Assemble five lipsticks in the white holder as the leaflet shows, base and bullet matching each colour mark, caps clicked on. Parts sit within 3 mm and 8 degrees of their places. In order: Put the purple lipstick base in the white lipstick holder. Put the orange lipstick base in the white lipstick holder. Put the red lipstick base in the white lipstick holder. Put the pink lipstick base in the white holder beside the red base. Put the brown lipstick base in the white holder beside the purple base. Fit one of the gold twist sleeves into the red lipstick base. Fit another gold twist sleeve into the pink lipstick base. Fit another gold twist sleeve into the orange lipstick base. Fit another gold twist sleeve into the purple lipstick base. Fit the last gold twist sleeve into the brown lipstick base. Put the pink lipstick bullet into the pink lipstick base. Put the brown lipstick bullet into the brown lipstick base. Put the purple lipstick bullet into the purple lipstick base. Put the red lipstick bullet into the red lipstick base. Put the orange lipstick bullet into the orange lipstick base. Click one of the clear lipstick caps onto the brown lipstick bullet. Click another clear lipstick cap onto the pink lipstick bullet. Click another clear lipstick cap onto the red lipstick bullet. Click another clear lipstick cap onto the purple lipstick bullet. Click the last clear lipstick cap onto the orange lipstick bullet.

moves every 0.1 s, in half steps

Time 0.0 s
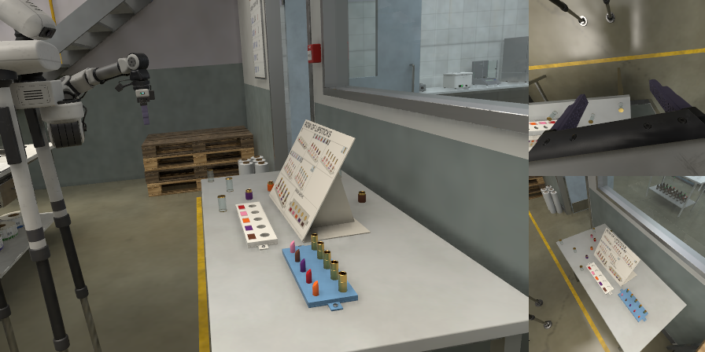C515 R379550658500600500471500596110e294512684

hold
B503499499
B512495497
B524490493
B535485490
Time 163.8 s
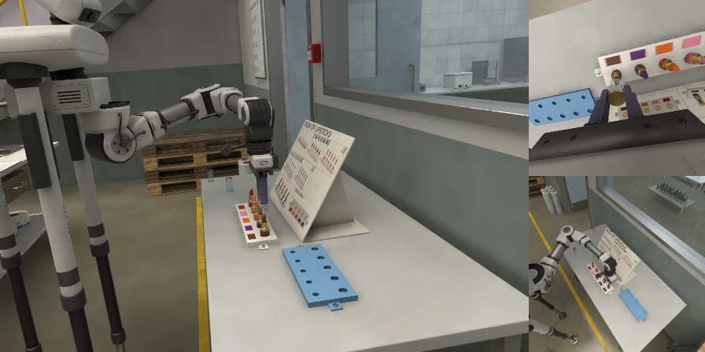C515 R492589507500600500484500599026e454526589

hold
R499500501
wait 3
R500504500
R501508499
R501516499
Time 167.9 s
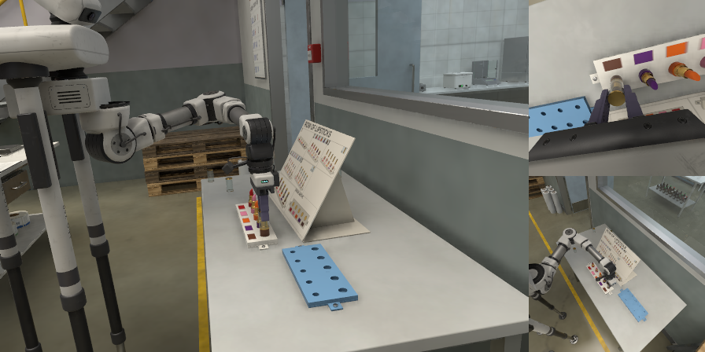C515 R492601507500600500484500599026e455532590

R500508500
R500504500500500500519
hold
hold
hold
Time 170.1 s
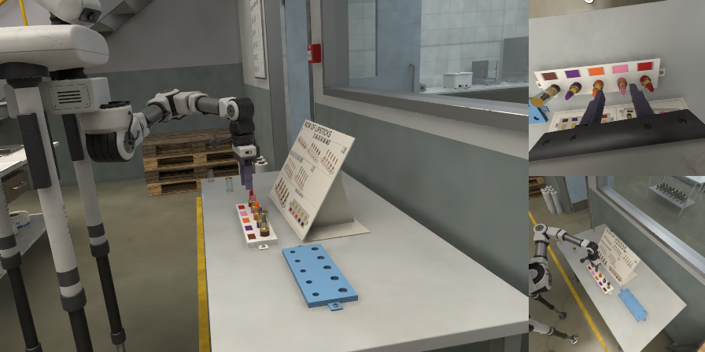C515 R480591549500600500472500596045e412529614

R466506609500492500500
R468504610501492501500
R468504610501492501500
R468504607500492500500
R468504607500492500500
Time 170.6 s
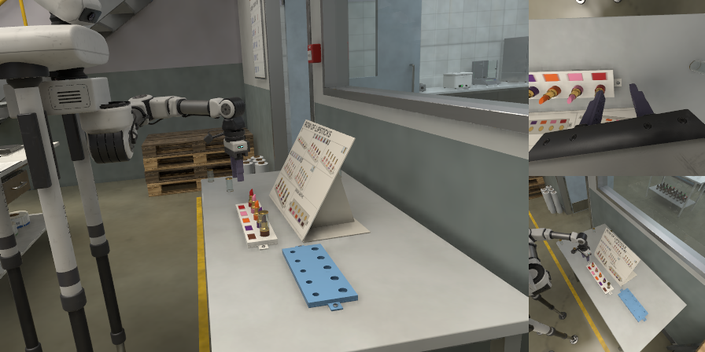C515 R472592577500600500465500594045e387533617

R469504609501492501500
R469506609501492501500
R469506609501490499500
R466508609501490499500
R468510605500492500500
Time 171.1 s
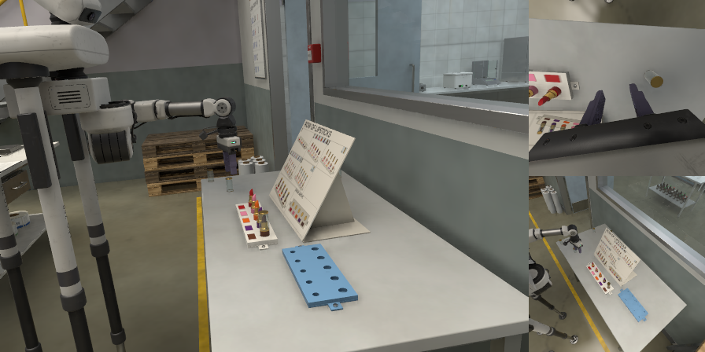C515 R463594609500600500457500590045e371535615

R470514598501492501500
R478518577501492501500
R485522552501492499500
R493522525
R498522510
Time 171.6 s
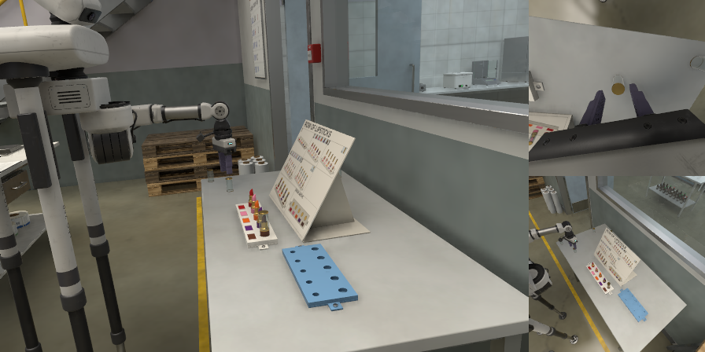C515 R457599626500600500451500587045e367538614

R501512501501500501500
R501504499
hold
hold
hold
R504504502
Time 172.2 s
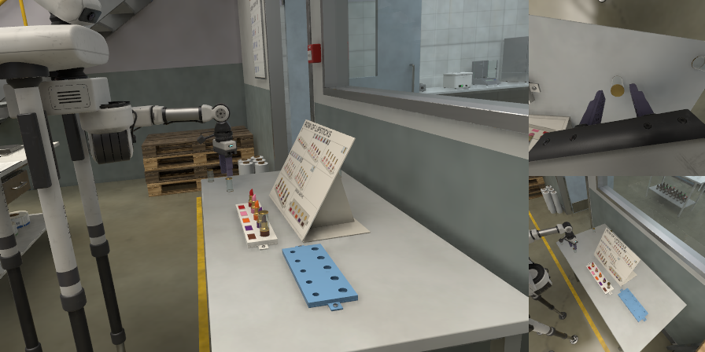C515 R458600626500600500451500587045e367539614

R506508503
R507508505
R507508505
R506514503
R503520500
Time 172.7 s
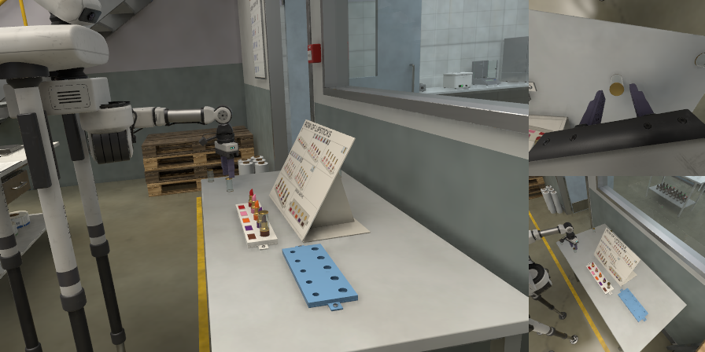C515 R459603627500600500451500587045e369540615

R500522500
R500524500
R500524500
R500522500
R500516500
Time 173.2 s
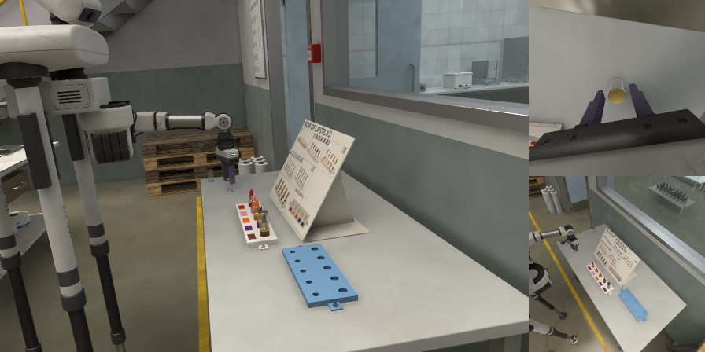C515 R459609627500600500451500587045e369543615

R500510500
hold
hold
R500500500500500500460
R500500500500500500460
R500500500500500500460
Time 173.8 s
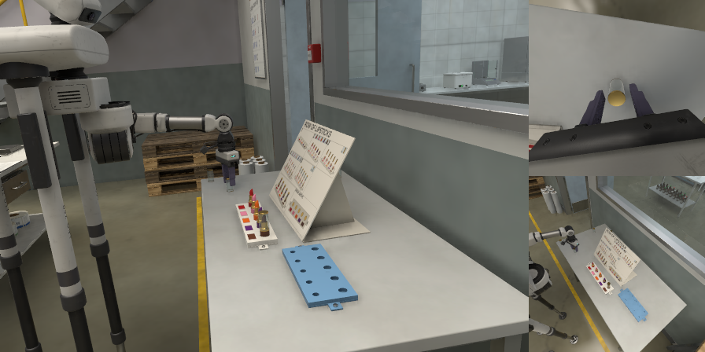C515 R459610627500600500451500587045e369544615

hold
R500500500500500500468
hold
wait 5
R503484492500502500500
R507466478500506500500
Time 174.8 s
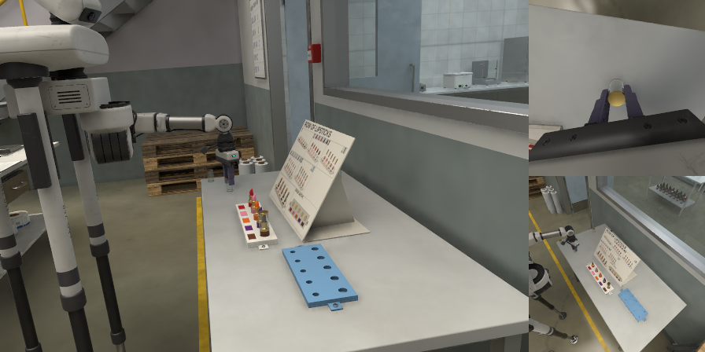C515 R460609627500600500452500587026e369543615

R516454453500510500500
R525454429500510500500
R530458414500510500500
R531462409500512500500e532488506
R533468405497512500500e541492506
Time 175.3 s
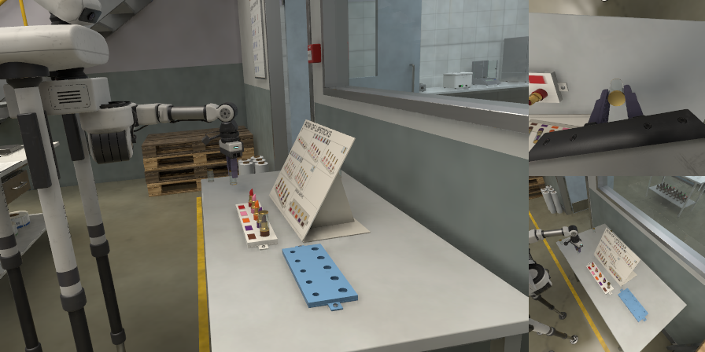C515 R466598609500600501460499592026e374537616

R533470402497510500500
R533472402500510500500
R533472402500512500500
R534472404499512501500
R534474404499510501500
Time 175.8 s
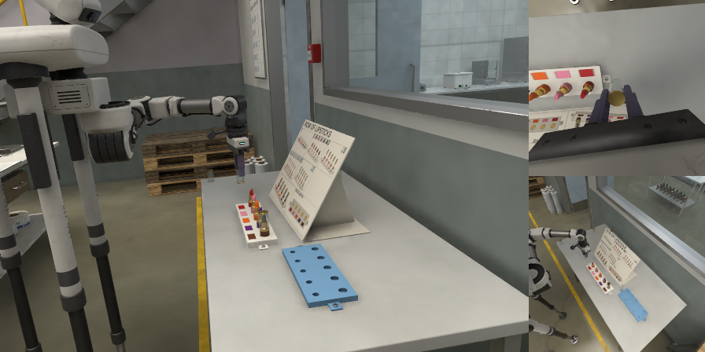C515 R474590583500600501469499595026e389532617

R535476401500510500500
R535478401499512499500
R533484405499512499500
R530492414499510499500
R523504433500510500500
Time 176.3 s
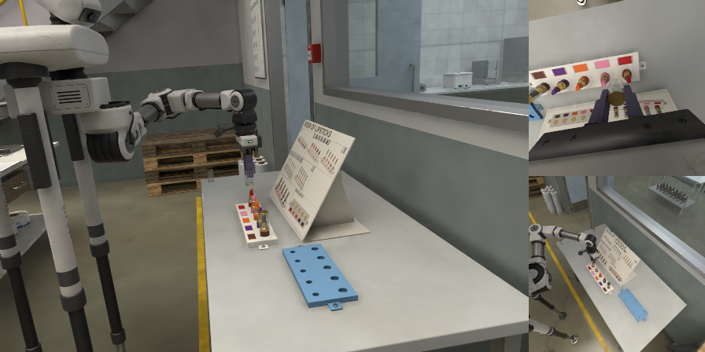C515 R482585558500600501479499598026e410528614

R515516457500510500500
R508520479
R503520494499504499500
R500512500
hold
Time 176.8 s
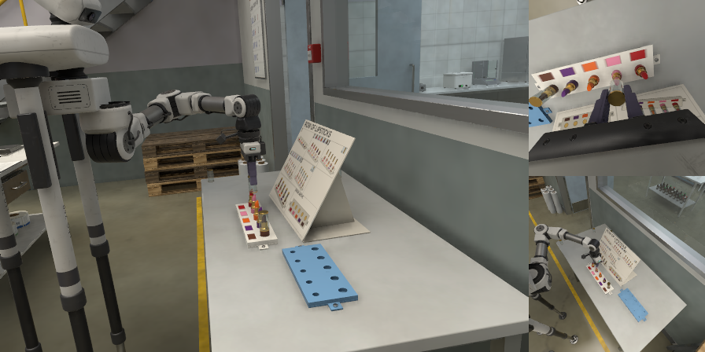C515 R484590553500600500484500599026e416530613

R500500500
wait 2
R500502500
R500506500
R500516500
R500524500
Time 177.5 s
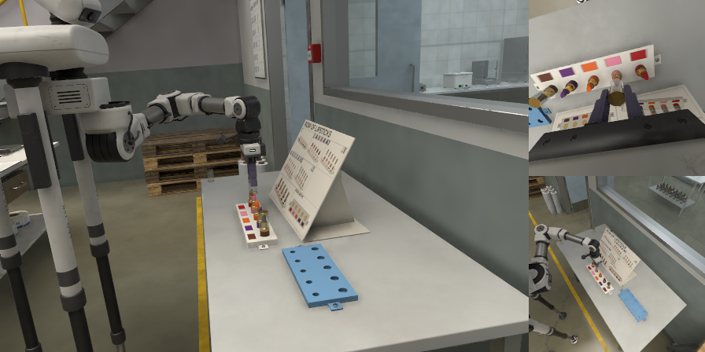C515 R484591553501600500484500599026e416531613

R500528500
R500526500
R500526500
R500528500
R500528500
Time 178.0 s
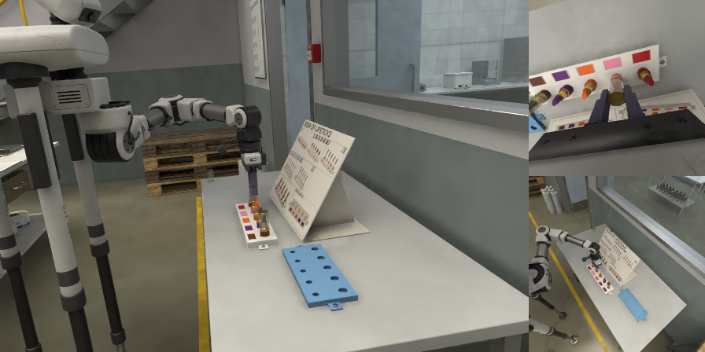C515 R485598553501600500484500599026e416534613

R500526500
R500518500
R500510500
R500504500
hold
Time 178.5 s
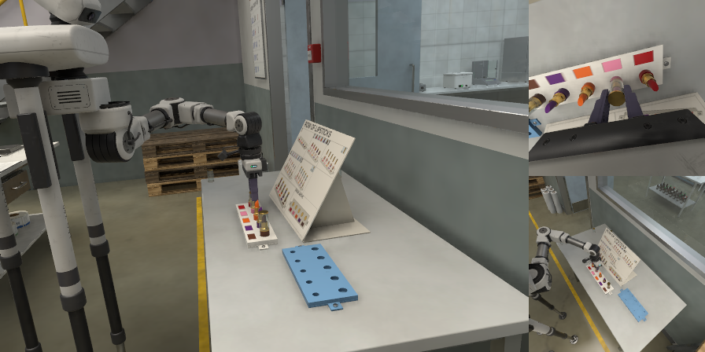C515 R484602553501600500484500599026e417536614

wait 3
R500506500
R500512500
R500514500
R500518500
R500520500
R500520500
hold
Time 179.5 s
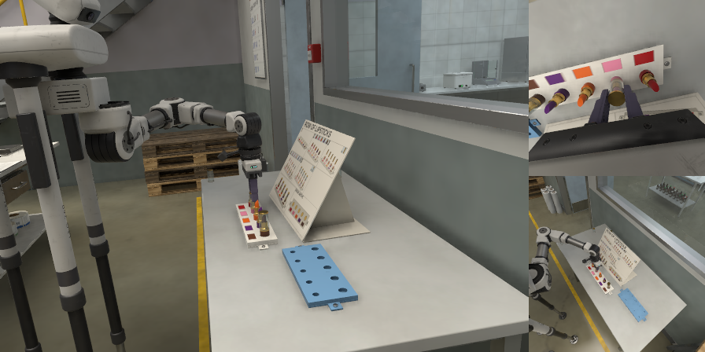C515 R484603552501600500484500599026e417536614

R500518500
R500510500
R500500500
R500494500
R500490500
hold
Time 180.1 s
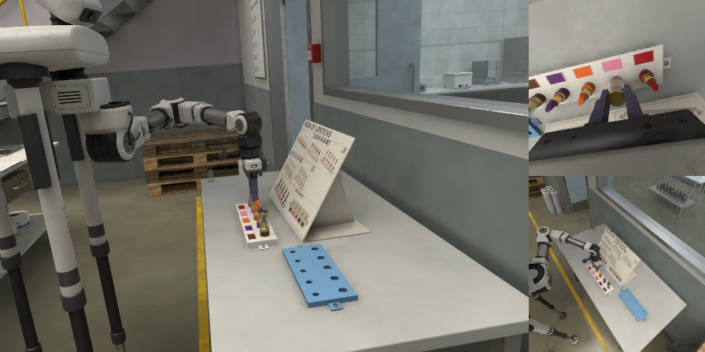C515 R485602552501600500484500599026e417536614

R500496500
hold
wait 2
R500508500
R500514500
R500514500
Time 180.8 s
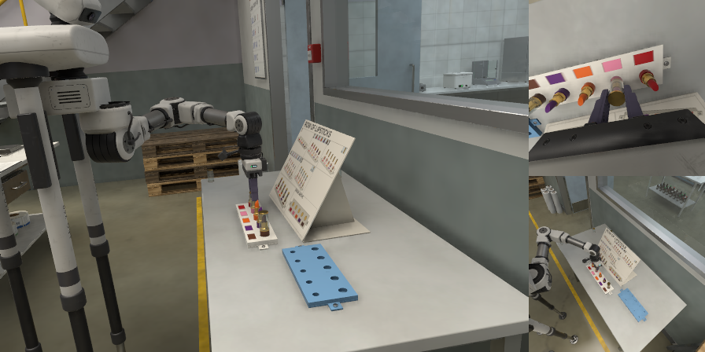C515 R485602553500600500484500599026e417536614

R500510500
hold
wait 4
R500516500
R500522500
R500528500
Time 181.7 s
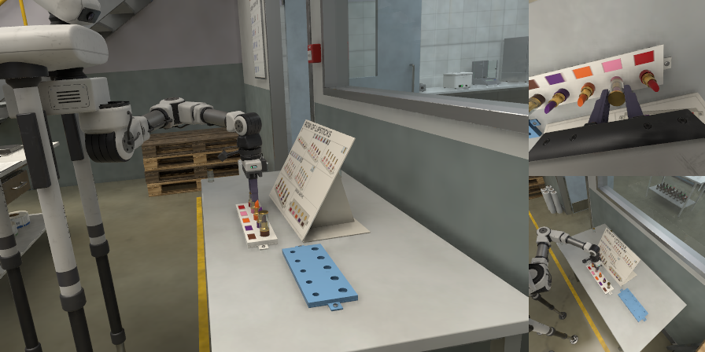C515 R484603552501600500484500599026e417536614

R501532501500500503500
R500534500
R500538500
hold
R499536501
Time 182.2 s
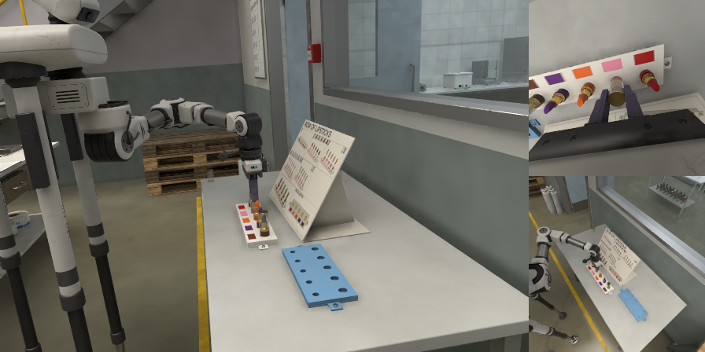C515 R485603552501600501484500599026e418536613

R499524501
R499512501
R499506501
R499502501
hold
hold
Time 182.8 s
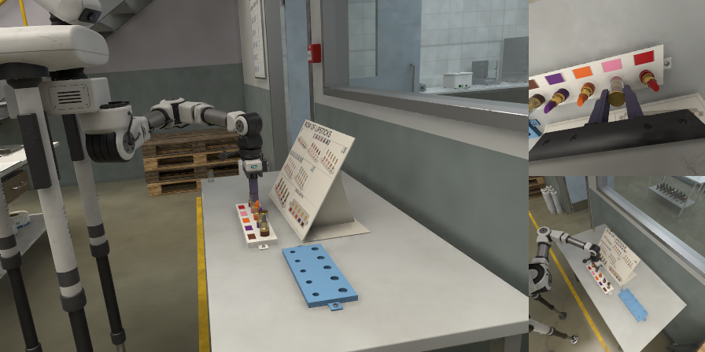C515 R485603553500600500484500599026e417536613

R500502500
hold
hold
R500506500
R500510500
hold
R500512500500500500519
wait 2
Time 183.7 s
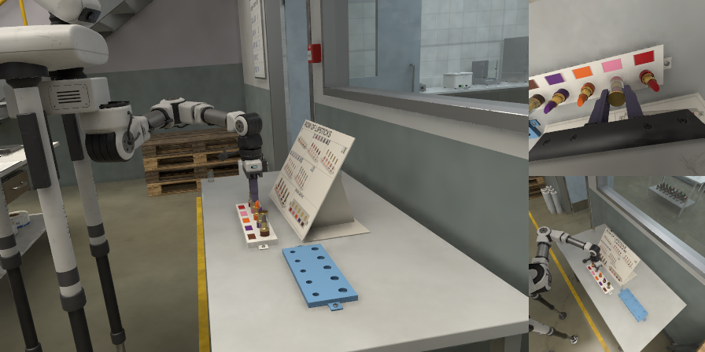C515 R485603553500600500484500599026e417536613

hold
hold
hold
hold
hold
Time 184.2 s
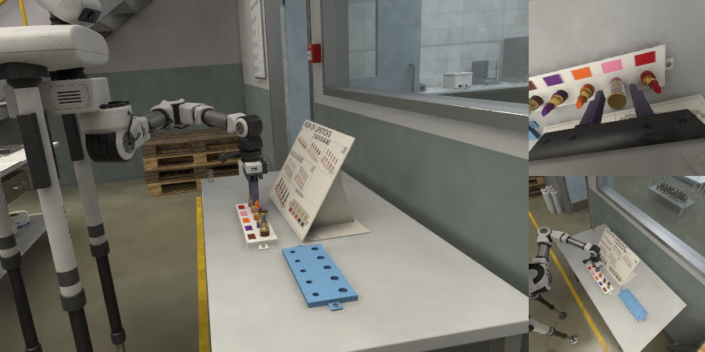C515 R485604552500600500484500599045e417537613

R500480500
R499460501500498500500
R495448507500494500500
R491446519500490500500
R478450550500484500500
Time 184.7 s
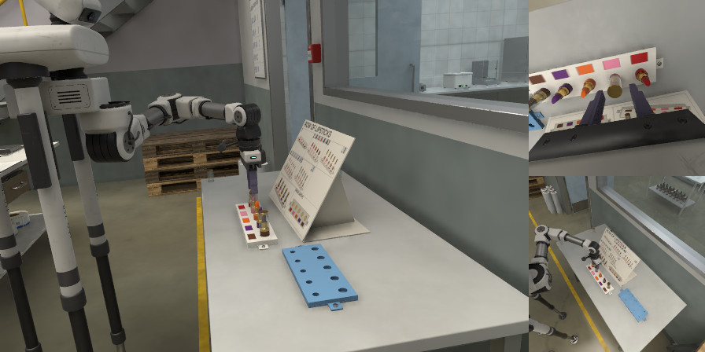C515 R484596553500600500481500598045e414531614

R465462578500480500500
R456478597500480500500
R453490602500480500500
R454498604500480500500
R454502604500480500500
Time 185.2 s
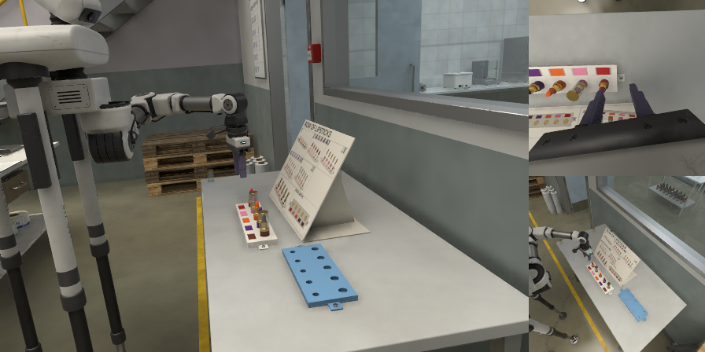C515 R474589576500600500465500594045e390530616

R451506604501480501500
R451506604501478501500
R453506602500478500500
R454506604500480500500
R452508605500480500500
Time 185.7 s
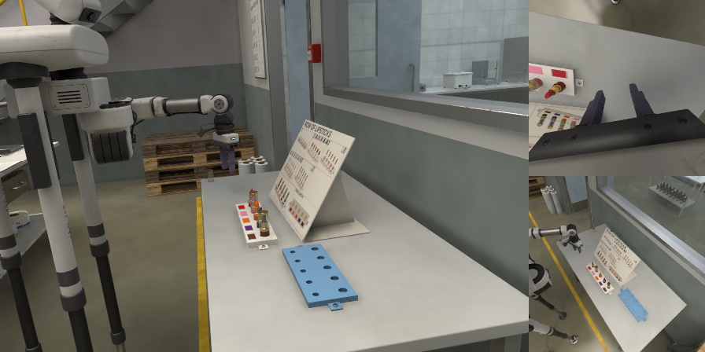C515 R461590605500600500446500584045e370533614

R452508605501480501500
R453506602501480501500
R453506602500480500500
R454506604500478500500
R454506604500478500500
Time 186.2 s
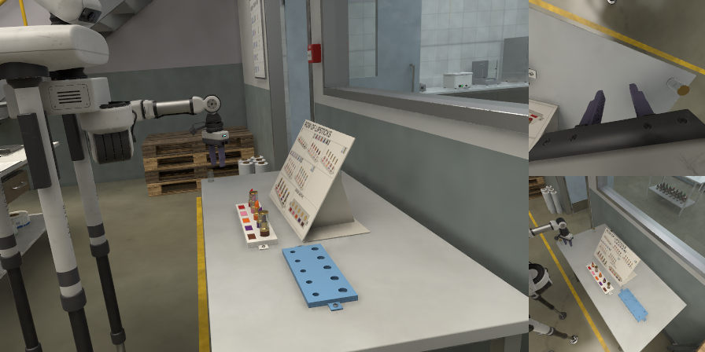C515 R449592633500600499431500573045e360535612

R453508602503480500500
R453510602503480500500
R454512601503480500500
R459516594500480500500
R467520573500480500500
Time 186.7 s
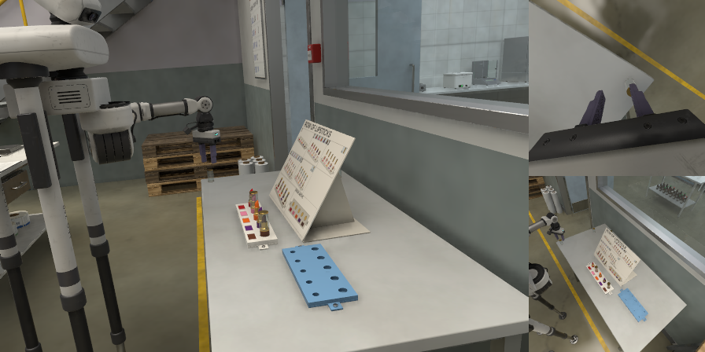C515 R438594657500600500420500560045e359537611

R478522550501480501500
R490524525503488500500
R498522510
R500514500
hold
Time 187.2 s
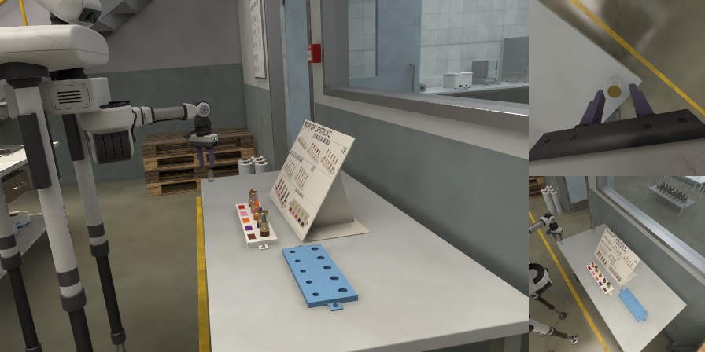C515 R434600666500600500414500551045e360540612

hold
hold
hold
R506502503
R511506506
R514510506
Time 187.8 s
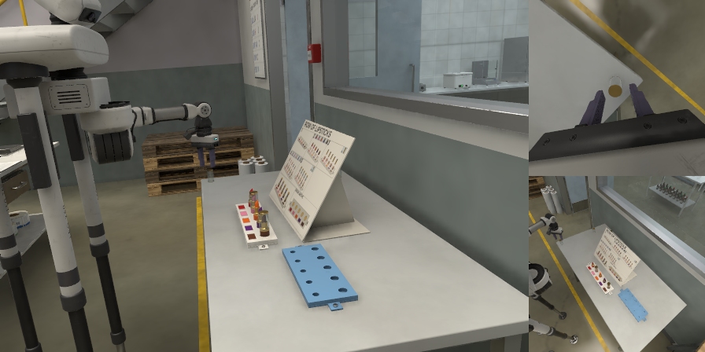C515 R435601667500600500414500551045e361540612

R512510508
R507514505
R501520501
R500524500
R500524500
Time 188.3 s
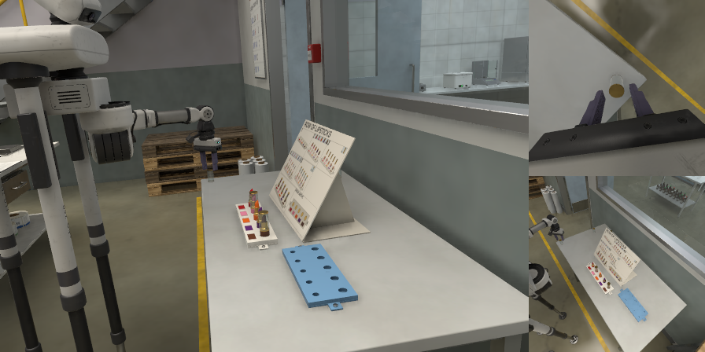C515 R436605668500600500414500551045e363543613

R500522500
R500522500
R500516500
R500510500
R500504500
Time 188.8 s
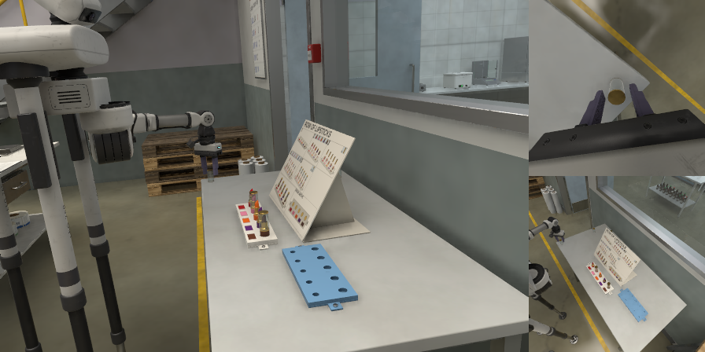C515 R436610668500600500414500551045e363545613

hold
R500500500500500500460
R500500500500500500460
R500500500500500500460
hold
R500500500500500500460
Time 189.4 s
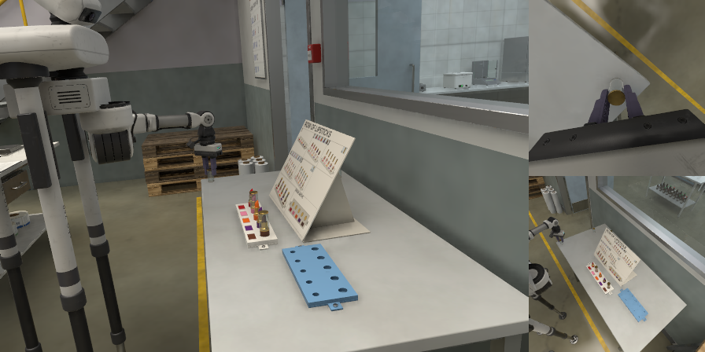C515 R436610668500600500414500551026e363545613

hold
hold
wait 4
R505486487500506500500
R513472472500512500500
R525466445500518500500
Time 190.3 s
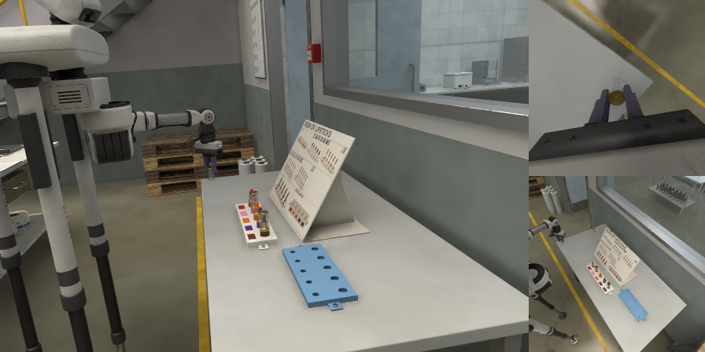C515 R438606664500600501417500556025e362543613

R538468423500520500500
R546470407499522501500
R546472402499522501500e503488500
R546476402497522500500
R546478402499522499500
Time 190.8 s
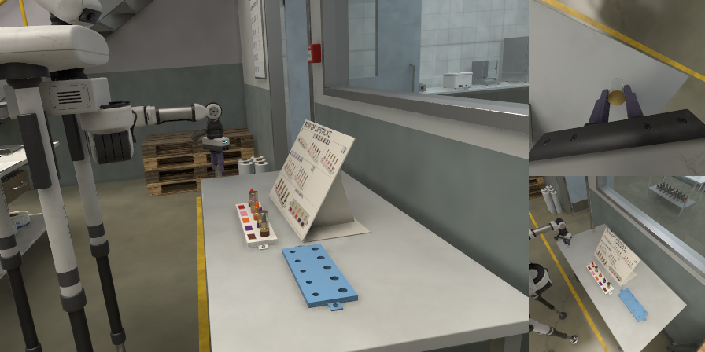C515 R449599639500600500430500571025e362539613

R549478402500522500500
R547478400500522500500
R547480400499522501500
R546480402497522500500
R549478402497522500500
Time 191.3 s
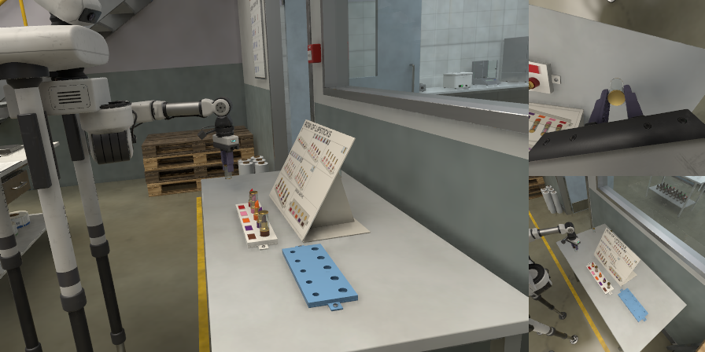C515 R460594616500600501444499583025e369535614

R546478402500522500500
R547480400500524500500
R547480400500522500500
R549480402500522500500
R546482402499522499500
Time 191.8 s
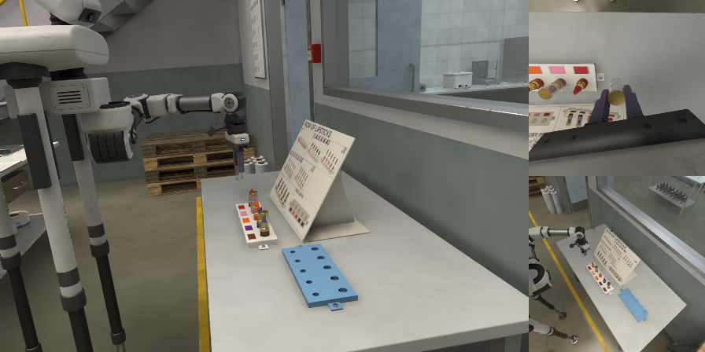C515 R473588590500600501462499592025e386531616

R544484403497522500500
R543488410497522500500
R535498428500522500500
R524508449500522500500
R513514472500514500500
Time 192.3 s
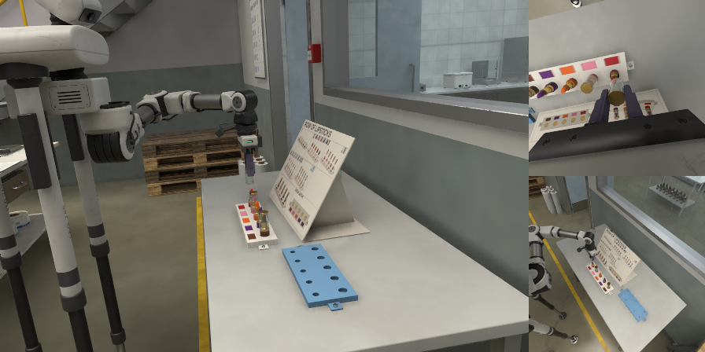C515 R482587568500600500483499598025e404530615

R505518490499506499500
R501512499
hold
hold
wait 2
R499504501
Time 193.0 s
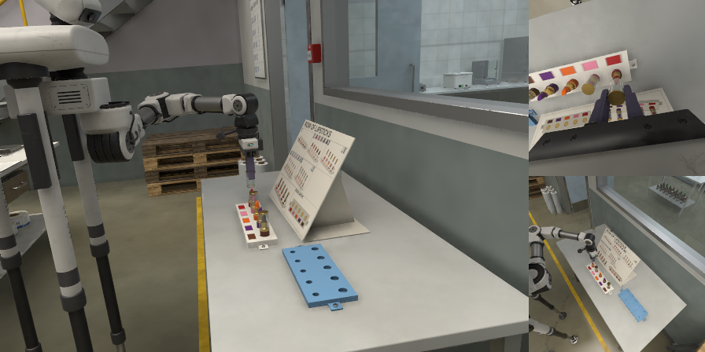C515 R483589568500600500484500599025e405531616

R500508500
R500516500
R500522500
R500528500
R500528500
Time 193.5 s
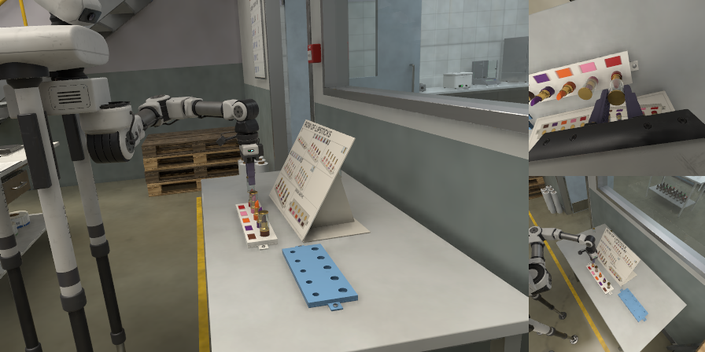C515 R483594568500600500484500599025e405533616

R500526500
R500526500
R500528500
R500526500
R500518500
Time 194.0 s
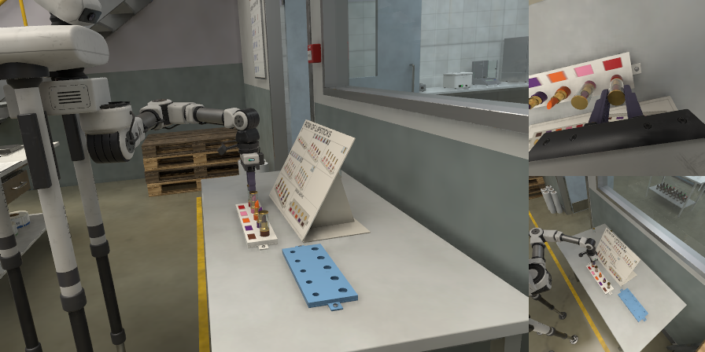C515 R483601568500600500484500599025e405537616

R500510500
hold
R500502500
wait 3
R500506500
R500510500
R500514500
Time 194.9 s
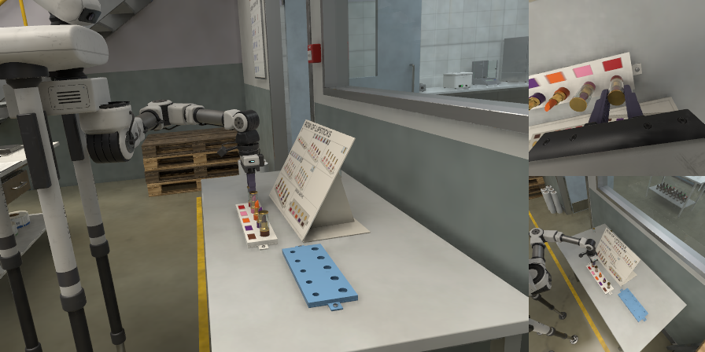C515 R483602568501600500484500599025e405537616

R500516500
R500518500
R500518500
R500520500
R500518500
R500510500
R500500500
R500494500
